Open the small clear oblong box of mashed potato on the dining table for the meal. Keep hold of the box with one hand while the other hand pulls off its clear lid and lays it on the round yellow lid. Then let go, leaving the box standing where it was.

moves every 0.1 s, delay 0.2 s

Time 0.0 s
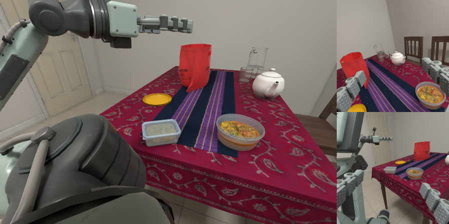C528 R575515230449507586583530547116e585591159 L504495354582507557557498418116e399553298

hold
R500502500 L500502500
R500509500e500508500 L500508500e500508500
R500517500e501517500 L500516500e500517501
R500522500e500522500 L500523500e500523500
R500525500e496524500 L500526500e500526497
R500523500e497523500 L500523500e500523497
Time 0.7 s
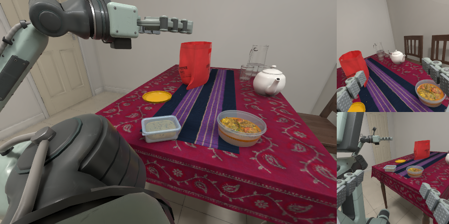C528 R575515230449507586583530546116e584591159 L504496354582507557557498418116e399554298

R500520500e499520500 L500521500e500520499
R500520500e500519499 L500520500e500519500
R500520500e500520500 L500520500e500519500
R500519500e501519500 L500519500e500518501
R500516500e504517500 L500516500e500516503
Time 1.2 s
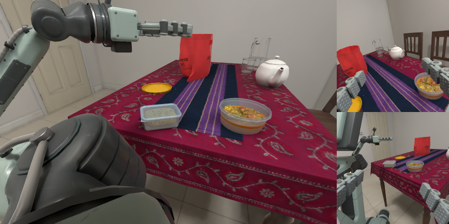C528 R575517230449507586583530547116e583592158 L504497354582507557557498418116e399555297

R500510500e506511501 L500510500e499511505
L500503500
hold
hold
hold
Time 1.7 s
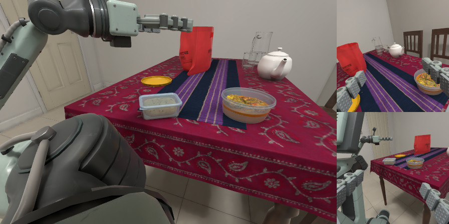C528 R575514230449507586583530547116e585591159 L504495354582507557557498418116e399553299

hold
R501501511500501499500 L498501499499500501500e501502502
R502501524499501498500 L497503498498500503500e503503507
R502501536498502496500 L495504498497501505500e503502510
R501502545498503495500 L494505497497501506497e503500509
R498502549499503496500 L493506496496501507500e503500511
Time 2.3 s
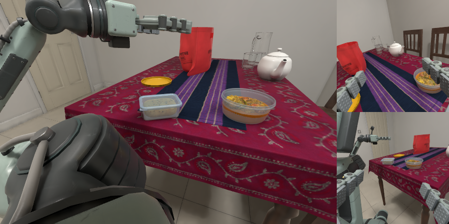C528 R576515238451509586584529545116e588589163 L503496353582511557557498418116e400554301

R495503549499503496500 L492507496495501507495e506501515
R491503549499503496500 L491508496495501508500e507501518
R489503549499503496500 L491509496495501508500e508499518
R486503548499503497500 L492508496495501508500e507498518
R483503547499502497500 L493509496495501509497e507497519
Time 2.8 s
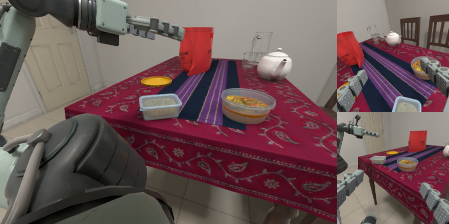C528 R573517265455516588588523541116e594584178 L499500351580527554556499417111e404555309

R480504546499502497500 L492510497495501509500e509497520
R478503544499503496500 L492510497495501508500e508496516
R474503543499503496500 L493511497495501508500e504493509
R471503541499502497500 L494511497495501508500e500491504
R468503538499502497500 L495511498495501508500
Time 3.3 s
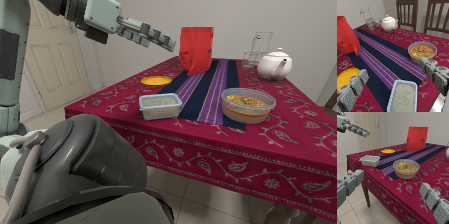C528 R562518290460521589591517537116e596579196 L494505349576544549554500416108e407553318

R466503536499503497500 L495511498495501508497
R463503534499502497500e489491536 L495512498495501509500
R461503532500502497500e486492537 L496513498495500509500
R459505529500502497500e485492535 L497513498495501508500
R458508527499502497500e483493533 L497512499495501508500
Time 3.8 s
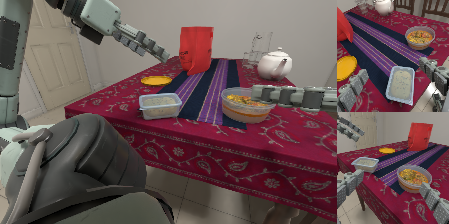C528 R543520311465525590593513533116e591573216 L491512348568560543553500415108e406548318

R458511524499502497500 L497512499495501508500
R458514521499502496500e487489525 L498512499495501508500
R457518519498502496500e499476520 L498512500495501508500
R457521517498502496500e505465518 L498512500495501508500
R460523514499502496500e504462517 L500510499496501506500
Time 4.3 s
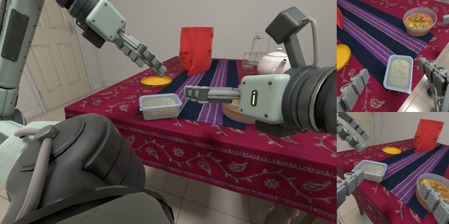C528 R520526325470529591595507529116e585566231 L490519347558574535551500414105e405543319

R463523512499502496500e498468518 L500508500497500505500
R471519508499502497500e494476516 L500506500498500504500
R480514505499501498500e495481512 L500505500498500503500
R490508502499500499500e498489506
Re499495502
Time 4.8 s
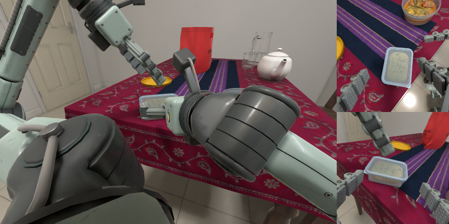C528 R501538331477533591597500525116e584551240 L489524347550581530551500414105e406540320

hold
R500500500
R499502501
R498510506
R496519511
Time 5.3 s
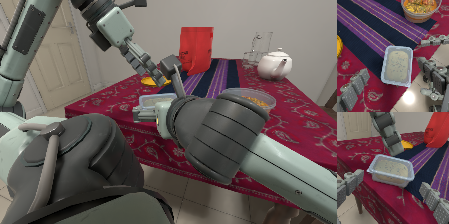C528 R499539332477534591597500525116e584550240 L489524347550582529551500414105e406539320

R496519515500501500500
R496514517
R495509517
R495505515
R498502509
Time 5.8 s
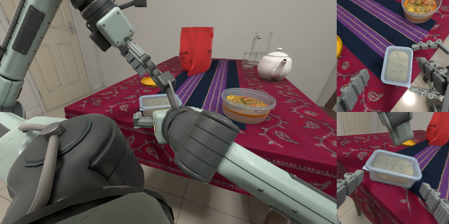C528 R497547339478534591597500524116e580554243 L489524347550582529551500414105e406539320

hold
hold
R500499500500500500486
hold
R500500500
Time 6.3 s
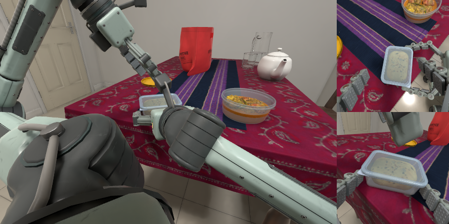C528 R496548342478534591597500524116e578554244 L489524347550582529551500414105e406539320

hold
hold
hold
hold
hold
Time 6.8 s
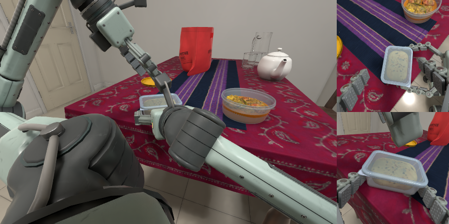C528 R496548342478534591597500524107e578554244 L489524347550582529551500414105e406539320

R500500500
R500498500500499500500
R500495501500498500500
R501494501500495500500
R502495500500491500500
R502497500500488500500
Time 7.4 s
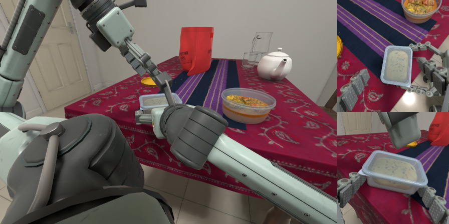C528 R496546342475534591596500526107e580552243 L489524347550582529551500414105e406539320

R502498501500487500500
R502500501501488500500e515487490
R502501501501490501500
R502503500500494501500
R501504500500497500500
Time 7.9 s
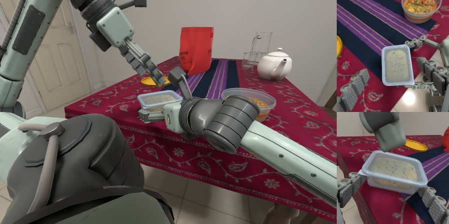C528 R497546343456534583588500547107e587546238 L489524347550582529551500414105e406539320

R500504500
R500503500
hold
hold
L504508501500501500500
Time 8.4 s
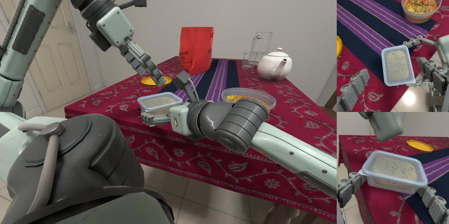C528 R497547343452534581586500551107e588546238 L489524347550582529551500414105e406539320

L508517501500502500500
L509522501
L509522502500501500500
L508518502
L506515502500501500496
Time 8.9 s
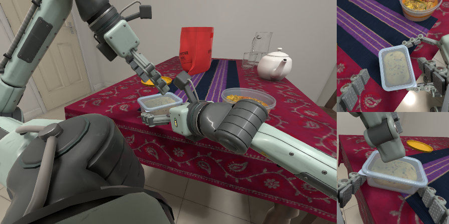C528 R497547343453534581586500551107e588546238 L493531347550582528549500413105e404543317

L504513502
L503512501
L502507500
hold
hold
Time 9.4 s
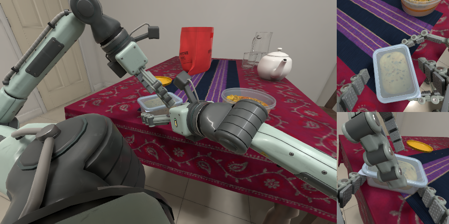C528 R497547343453534581586500551107e588546238 L496539348550582527548500412105e403545314

L500500500500500500481
hold
hold
L500500500
hold
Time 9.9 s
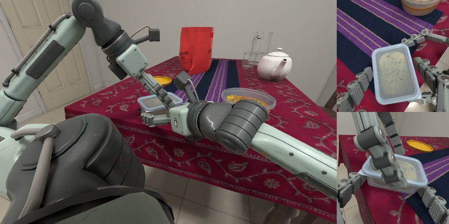C528 R498547343453534581586500550107e588546238 L495539348550582528548500412086e403546314

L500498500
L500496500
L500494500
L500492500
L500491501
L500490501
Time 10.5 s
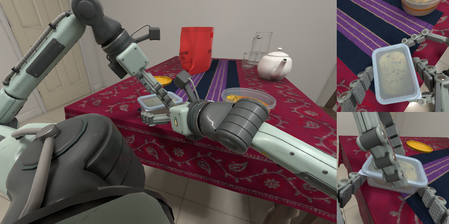C528 R497547343452533581586500550107e588546238 L495538348550582528548500412086e404544315

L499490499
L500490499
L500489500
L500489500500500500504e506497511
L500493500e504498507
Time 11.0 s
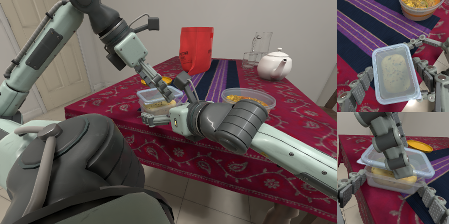C528 R498547343453534581586500550107e588546238 L495532348550582527548500412087e405541319

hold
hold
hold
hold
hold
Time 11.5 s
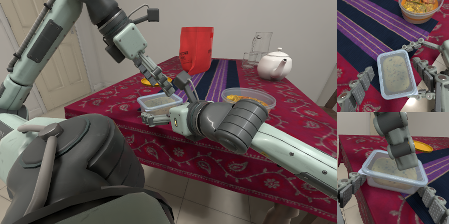C528 R498547343453534581586500550107e588546238 L495530348551582528548500412087e406541321

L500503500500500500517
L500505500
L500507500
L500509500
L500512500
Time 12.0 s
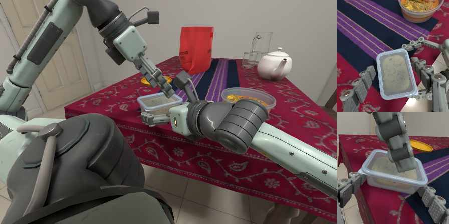C528 R498547343453534581586500550107e588546238 L496532348551582527548500412084e405542319

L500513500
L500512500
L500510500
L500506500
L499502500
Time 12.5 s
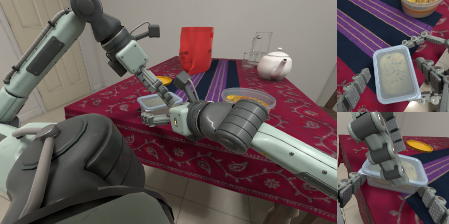C528 R498547343453534581586500550107e588546238 L496538348551582527548500412100e404545315

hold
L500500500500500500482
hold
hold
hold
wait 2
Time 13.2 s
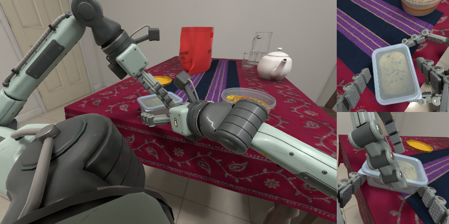C528 R498547343453534581586500550107e588546238 L495539348551582528548500412096e403546314

hold
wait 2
L500498500
L500495500
L500493500
L500492500
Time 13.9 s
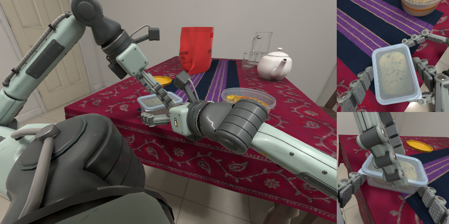C528 R498547343453534581586500550107e588546238 L495538348551582528548500412086e404545315

L500491500
L500489500
L500487500
L500487501
L501492500
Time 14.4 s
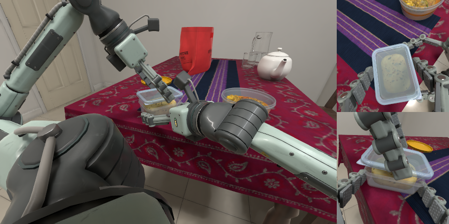C528 R498547343453534581586500550107e588546238 L495533348551582528548500412086e405542319

L500498500
hold
hold
L499495510500496500500
L498490521500492500500e507492512
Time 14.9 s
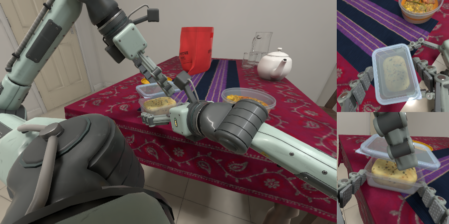C528 R498547343453534581586500550107e588546238 L495530348551582528548500412086e406541320

L497488532500489501500e508488515
L496489541500487500500
L495494546501485500500
L495498548501484500500
L495501549501484500500
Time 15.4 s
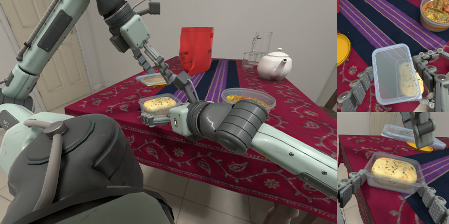C528 R498547343453534581586500550107e588546238 L494525365544582535563499423086e409534326

L495503549501484500500
L495504549501485500500e510493511
L495504549502485500500e511494514
L494505548502484500500
L494507548501484500500
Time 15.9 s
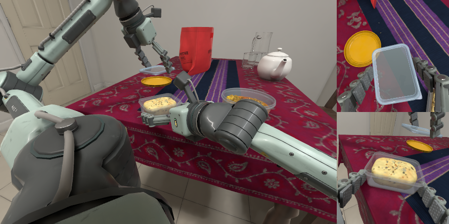C528 R498548343453534581586500550107e588546238 L491526392532583547583499444086e414529333

L495511546501485500500
L496513542501486500500
L496516538501486500500
L496519534501487500500
L497517526501490500500e508500507
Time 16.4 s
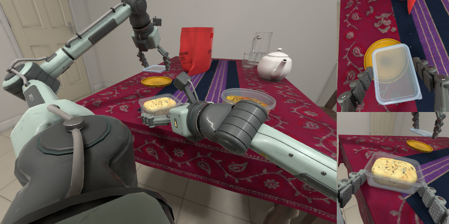C528 R498548343453534581586500550107e588547238 L488532417517582554595499470086e421525340

L497514518501493500500e505503505
L499507510501496500500
hold
hold
hold
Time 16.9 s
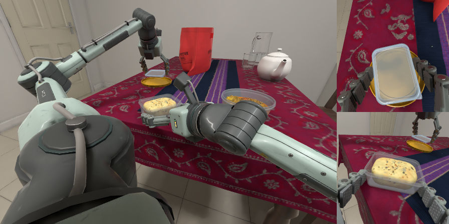C528 R498548343453534581586500550107e588547238 L487539427509582556599500484086e423526342

L500507498
L500514497
L500515498
L500512499
L499510499
